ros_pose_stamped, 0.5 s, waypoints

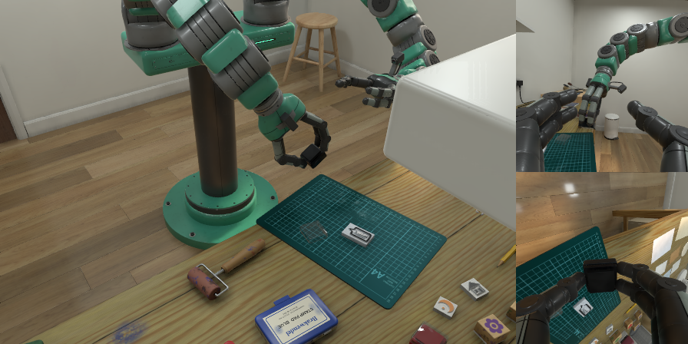R 837 -164 110, 15 57 -81, 0 82 57, 34, tips 0 -27 145, 12 24 147, -12 23 146. L 785 -14 187, 14 -96 26, -99 -15 0, 60, tips 0 39 145, 12 -38 146, -12 -37 146. Camera 1386 -609 579, -69 41 -60, 51 86 -1
right_pose: {position: {x: 0.8373, y: -0.1642, z: 0.1097}, orientation: {x: 0.024, y: 0.951, z: 0.300, w: 0.071}}
right_gripper: {position: 0.0337}
right_thumb: {thumb_x: 0.0000, thumb_y: -0.0271, thumb_z: 0.1453}
right_index: {index_x: 0.0115, index_y: 0.0244, index_z: 0.1468}
right_middle: {middle_x: -0.0115, middle_y: 0.0229, middle_z: 0.1464}
left_pose: {position: {x: 0.7854, y: -0.0136, z: 0.1868}, orientation: {x: 0.460, y: -0.397, z: 0.601, w: 0.519}}
left_gripper: {position: 0.0598}
left_thumb: {thumb_x: 0.0000, thumb_y: 0.0394, thumb_z: 0.1449}
left_index: {index_x: 0.0115, index_y: -0.0375, index_z: 0.1464}
left_middle: {middle_x: -0.0115, middle_y: -0.0374, middle_z: 0.1464}

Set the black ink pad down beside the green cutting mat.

right_pose: {position: {x: 0.8829, y: -0.1722, z: 0.0512}, orientation: {x: -0.019, y: 0.996, z: 0.049, w: 0.073}}
right_gripper: {position: 0.0189}
right_thumb: {thumb_x: 0.0000, thumb_y: -0.0128, thumb_z: 0.1404}
right_index: {index_x: 0.0115, index_y: 0.0110, index_z: 0.1428}
right_middle: {middle_x: -0.0115, middle_y: 0.0127, middle_z: 0.1428}
left_pose: {position: {x: 0.7855, y: -0.0138, z: 0.1870}, orientation: {x: 0.459, y: -0.399, z: 0.601, w: 0.519}}
left_gripper: {position: 0.0604}
left_thumb: {thumb_x: 0.0000, thumb_y: 0.0393, thumb_z: 0.1450}
left_index: {index_x: 0.0115, index_y: -0.0379, index_z: 0.1464}
left_middle: {middle_x: -0.0115, middle_y: -0.0378, middle_z: 0.1464}
